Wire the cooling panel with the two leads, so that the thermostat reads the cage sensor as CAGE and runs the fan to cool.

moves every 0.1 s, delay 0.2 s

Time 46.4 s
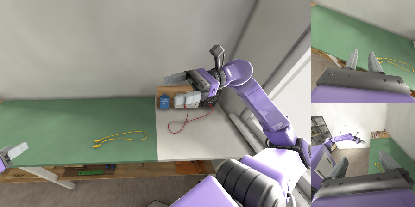C541 R508550321403519484482494598094e616590291 L371597296475552582595500530034e378579168 E471541

R466524563506510481500
R458528566507509480500e472452543
R450533565508508480500e461455547
R440538563508506481500e450463552
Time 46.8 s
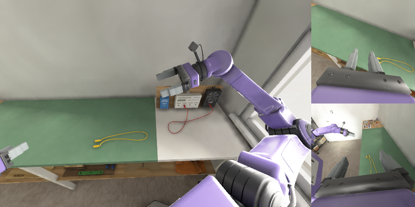C541 R499556339407537494490492599094e611575301 L371597296474552582595500530034e378579168 E471541

R430544558508504482500e439473555
R422550551507502484500e430485555
R414557542506500486500e423498552
R409564532505499489500e416511548
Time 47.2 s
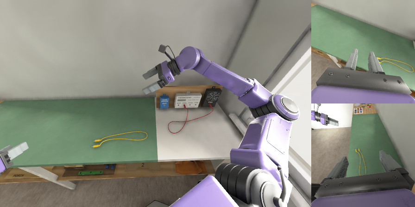C541 R480568358417555502493486599094e595565317 L371597296474552582595500530034e378579168 E471541

R405571520503498491500e415524540
R404576507501497493500e412534532
R405580495499497495500e414542522
R409582484497497497500e418548512 Le500500500
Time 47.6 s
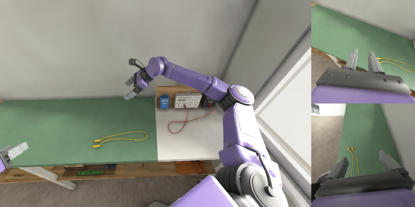C541 R452588366423564502488483598094e569569331 L372597296474552582595500530034e379579168 E471541

R415582474496497498500e423553502
R423579466494498499500e430553494
R431574461494498499500e436551487
R440568458493499500500e445548482
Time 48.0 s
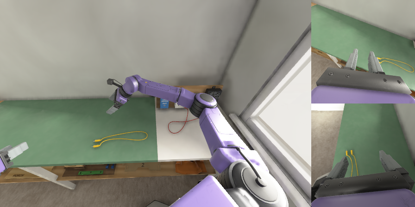C541 R426613360426567496484488598094e545584333 L372597296474552582595500530034e379579168 E471541

R449560458493499500500e453544479
R459552460493500500500e462538479
R468543464494500499500e469529481
R476533471e478522484
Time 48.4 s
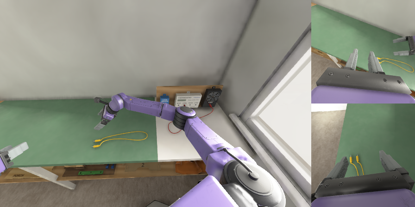C541 R409632348426567490482496598094e529598328 L372597296475552582595500530034e379579168 E471541

R484522479497500500500
R491512488
hold
hold
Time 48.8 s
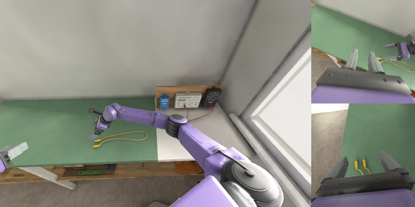C541 R402641341427567487482500598094e523603324 L372597296475552582595500530034e379579168 E471541

hold
R502507500500500500479
R503516500500500500460
R504527500500500499465
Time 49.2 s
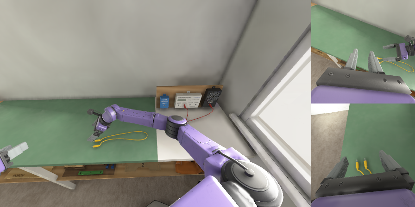C541 R402641340427567487482500598077e523604323 L372597296475552582595500530034e379579168 E471541

R505533501500500500480
R503532500
R501527500500500500500
R500517500
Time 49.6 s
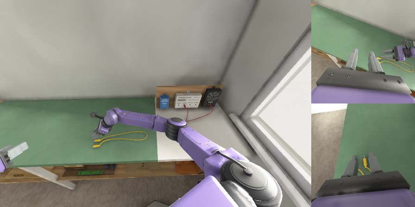C541 R403650340427567487482500598034e523607322 L372597296475552582595500530034e379579168 E471541

R500509500
hold
hold
hold
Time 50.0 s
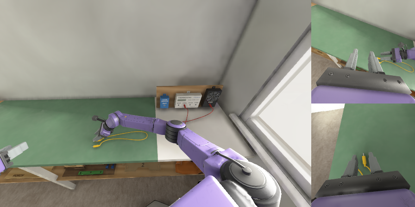C541 R403654340427567487482500598034e523609321 L372597296475552582595500530034e379579168 E471541

R500500500
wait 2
R498506499500500500490
R497512499500500500487
R496517499
R497519499
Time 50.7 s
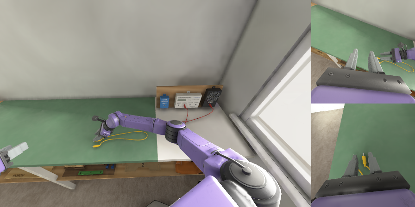C541 R403655340427567487482500598021e522609320 L371597296475552582595500530034e378579168 E471541

R498517500
R499514499
R500510500
hold
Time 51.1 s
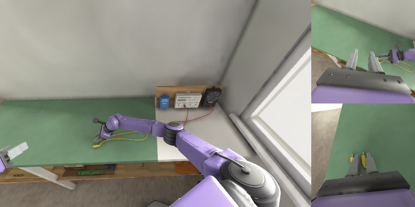C541 R402661340427567487482500598021e520611318 L372597296475552582595500530034e379579168 E471541

hold
hold
R500500500500500500479
hold
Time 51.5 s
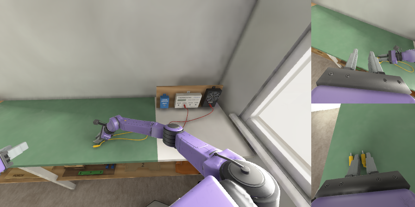C541 R402663340427567487482500598021e520612318 L372597296475552582595500530034e379579168 E471541

hold
hold
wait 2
R501489500
R503478501500501500500
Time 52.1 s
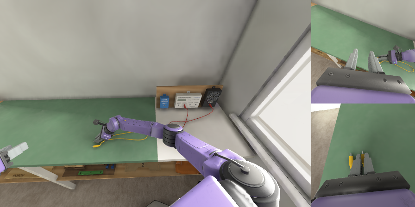C541 R402663340427567487482500598011e520612318 L372597296475552582595500530034e379579168 E471541

R512466506500505500500
R524461512500510500500
R537468519500516501500e549494521
R548480523500521501500e557499518
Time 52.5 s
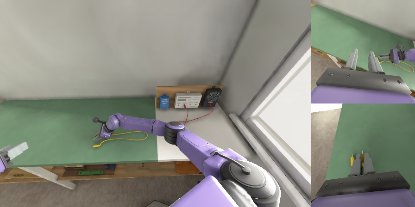C541 R405655341427567490486500599011e525609322 L372597296475552582595500530034e379579168 E471541

R555490527500524500500e560503512
R557496528499525500500
R558497528499526500500
R559498529499526500500
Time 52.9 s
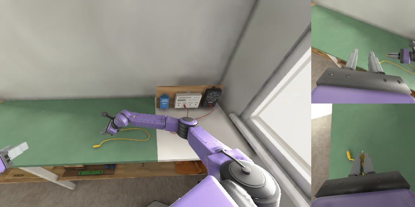C541 R420650348426567507509500600011e542609326 L371597296475552582595500530034e378579168 E471541

R560498529500526500500
R560498529500526500500
R560499529500526500500e545501493
R560499529500526500500e543501491
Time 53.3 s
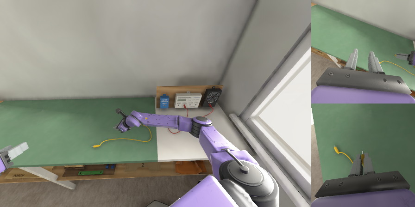C541 R440649358431567529539500592007e558609327 L371597296475552582595500530034e378579168 E471541

R561499529500526500500
R562499529500526500500
R562498529500526500500
R562499528500526500500
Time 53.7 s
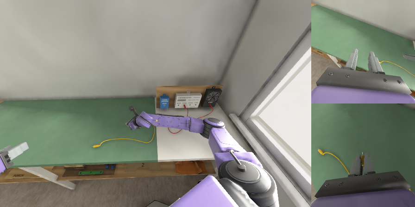C541 R458649367441567546562501578011e571609324 L371597296475552582595500530034e379579168 E471541

R562498528500526500500
R562498527500526500500e528492490
R562498527500526499500e526492490
R563499527500526499500
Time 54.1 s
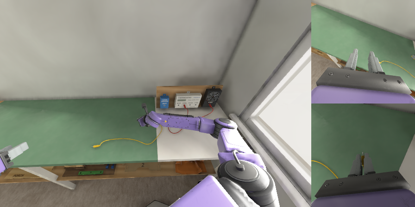C541 R475648374453566558579501562011e581606321 L371597296475552582595500530034e379579168 E471541

R563498527500526499500
R563499526500527500500
R563498526500527500500
R562499526500526500500
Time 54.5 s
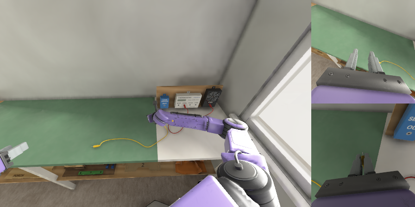C541 R494648382471567569592501538011e589603318 L371597296475552582595500530034e378579168 E471541

R559500529500524500500e512493494
R552501533500521500500
R538503533500516499500
R523504530500510499500
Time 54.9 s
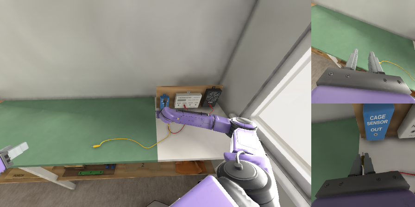C541 R514648392491567574599501511011e593599316 L371597296475552582595500530034e378579168 E471541

R510503521
hold
hold
hold
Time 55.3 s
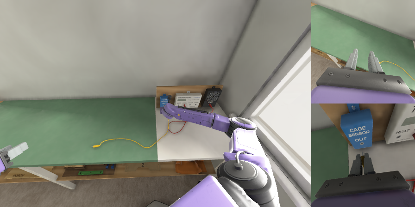C541 R518649399497567574600500504011e592600317 L372597296475552582595500530034e379579168 E471541

hold
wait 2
R500500506
R500499511
R500499516
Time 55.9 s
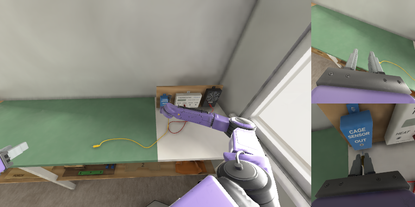C541 R518648399497567574600500504011e592600317 L372597296475552582595500530034e378579168 E471541

R500499517
R499500514
R500499510
R500499507
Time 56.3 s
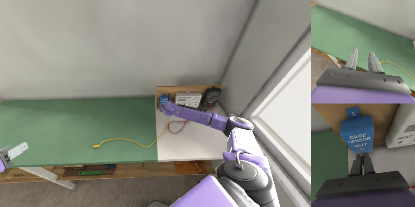C541 R518648404497567574600500504011e590601318 L372597296475552582595500530034e378579168 E471541

R500499506
R500500506
R500500506500501500500
hold
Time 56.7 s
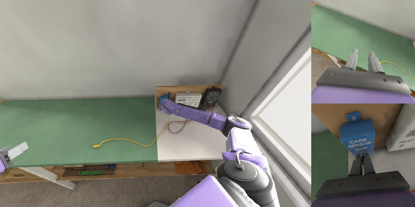C541 R518648406497567574600500504011e589601319 L371597296475552582595500530034e378579168 E471541

hold
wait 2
R500500505
R500500508
hold
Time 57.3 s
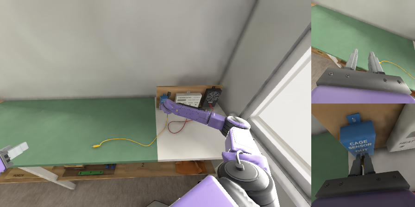C541 R518648407497567574600500503011e588601320 L371597296475552582595500530034e378579168 E471541

hold
R500500503
R500500501
hold
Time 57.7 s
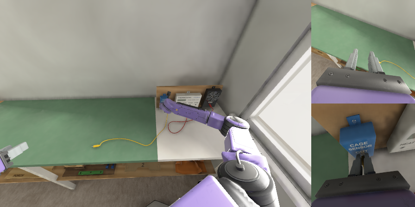C541 R518648408497568574600500503011e587601320 L371597296475552582595500530034e378579168 E471541

hold
hold
R500500501501500500510
hold
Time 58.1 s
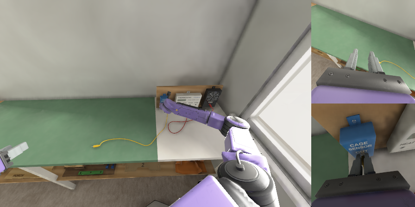C541 R517648408497567574600500503011e587601320 L371597296475552582595500530034e378579168 E471541

hold
R500500496
R500500493500499500500
hold
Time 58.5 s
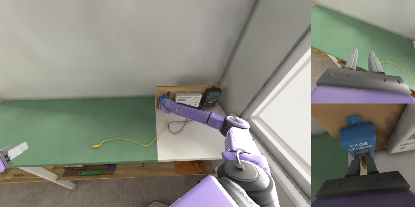C541 R517648408497567574600500503021e588601320 L371597296475552582595500530034e378579168 E471541

hold
hold
hold
R500500500500500500478
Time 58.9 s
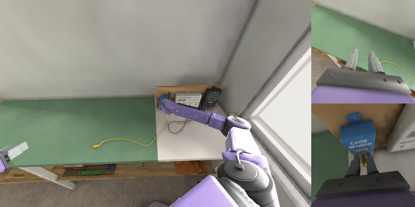C541 R517648406497567574600500504021e588601319 L371597296475552582595500530034e378579168 E471541

hold
hold
hold
hold
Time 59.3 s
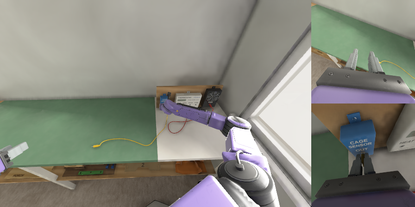C541 R517648406497567574600500504012e588601319 L371597296475552582595500530034e378579168 E471541

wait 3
R500500502
R500500505
R500500508
R499500511501500500500
R499501513502500500500
R499501515
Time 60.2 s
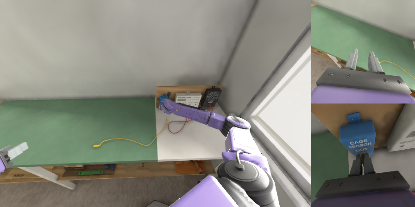C541 R517648407497568574600500504011e588601320 L371597296475552582595500530034e378579169 E471541

hold
R500501511
hold
R500501510
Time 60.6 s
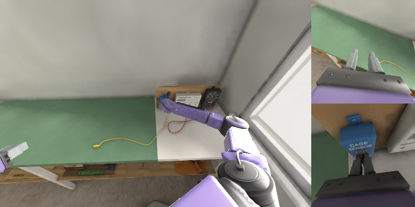C541 R517648409497567574600500504011e587601321 L371597296475552582595500530034e378579169 E471541

R500500506
R500500503
R500500500501500500500
R500500498
hold
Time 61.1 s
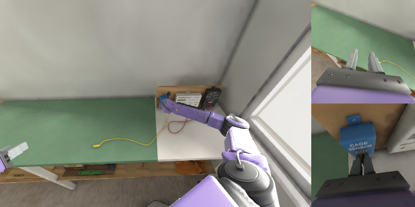C541 R517648408497567574600500504011e587601320 L371597296475552582595500530034e378579168 E471541

hold
hold
hold
hold
R499500498500500500516
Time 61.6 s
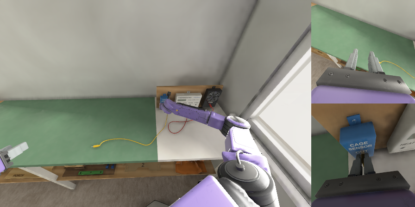C541 R518648408497567574600500504011e588601319 L371597296475552582595500530034e378579168 E471541

hold
hold
hold
hold
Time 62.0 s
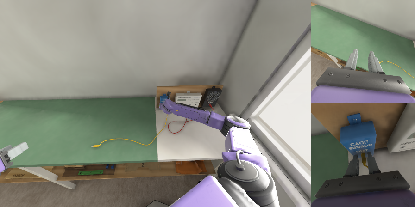C541 R517648407497567574600500504027e588601320 L372597296475552582595500530034e378579168 E471541

hold
R500493492500500500503e505499497
R499485483500499500506e509497495
R491478470500495500500
R481475461500491500500
R465481458500485500500
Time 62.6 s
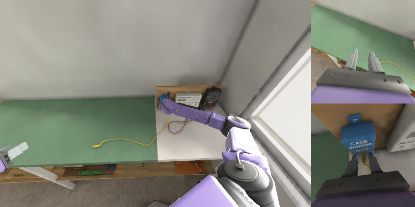C541 R517646405497567574600500504033e590600318 L372597296475552582595500530034e379579168 E471541

R452489460500480500500
R443497463499476500500
R439502465499474500500
R438503466500474500500e484512506
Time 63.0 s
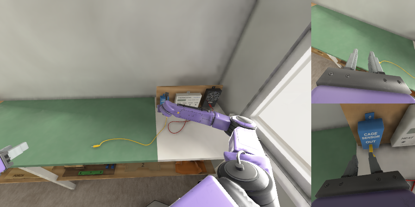C541 R507640393486566573598500519033e591599318 L371597296475552582595500530034e378579168 E471541

R438503465500474500500e482514506
R438503465500474501500
R439503465500474501500
R439503465500473501500
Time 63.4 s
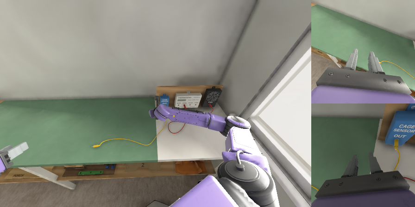C541 R488641382467567567589500545033e586602320 L371597296475552582595500530034e378579168 E471541

R439503464500473500500
R439502464500473500500e471512508
R440503463500474500500
R440502464500474500500
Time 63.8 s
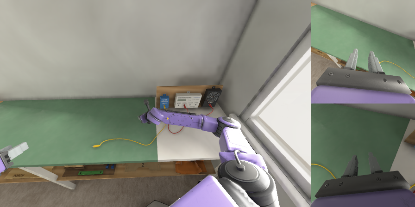C541 R470642371450567555574500568033e578605323 L371597296475552582595500530034e378579168 E471541

R441503464500474500500
R441503464500474500500
R441503463500474501500
R441503463500474501500e458505505
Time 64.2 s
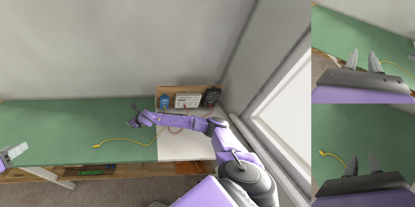C541 R451643360437567539552500585033e567608326 L371597296474552582595500530034e378579168 E471541

R441502462500473501500e455504504
R442503462500473500500e453503502
R442502462500474500500
R443503463500474500500
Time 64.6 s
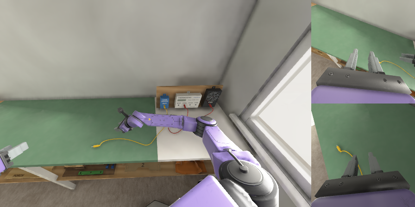C541 R433644349428567520527500596033e554609327 L372597296474552582595500530034e378579168 E471541

R444504463500474500500
R448511466500476500500
R453518470500479500500
R466525478500485500500
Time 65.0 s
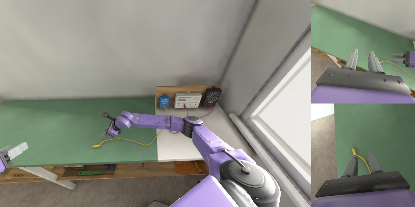C541 R416645338426567500500500600033e538608326 L372597296474552582595500530034e378579168 E471541

R478526487
R490521494
hold
hold
